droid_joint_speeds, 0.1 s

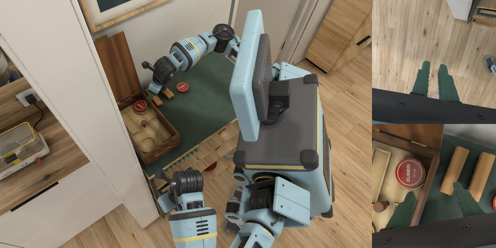R joints 133 32 -95 92 -100 84 -113, 620 -165 984, 37 -6 -93, -11 -99 2, 63. L joints 146 73 -88 136 96 -105 22, 386 338 1041, 28 18 -94, -59 -75 -32, 16. Torso joints 367. Base. Camera 270 528 1918, 14 -51 -85, -96 -27 0

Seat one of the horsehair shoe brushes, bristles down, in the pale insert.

[-0.02, 0.28, -0.09, 0.43, -0.25, 0.11, 0.77, 0.43, 0.00, -0.01, 0.00, 0.00, 0.01, 0.00, 0.01, 0.86, -0.001, 0.000, 0.000, 0.00]
